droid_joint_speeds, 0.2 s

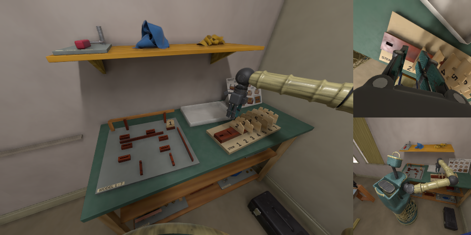R joints 118 54 68 99 -75 -89 5, 752 -335 1073, 0 0 -100, 60 -80 0, 30. Torso joints 619. Base. Head 1 36. Camera 138 0 1484, 81 2 -58, 2 -100 0

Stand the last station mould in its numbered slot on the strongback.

[-0.08, -0.29, 0.12, 0.01, 0.06, 0.04, -0.42, 0.68, -0.005, 0.000, 0.000, 0.00, 0.00, 0.00]
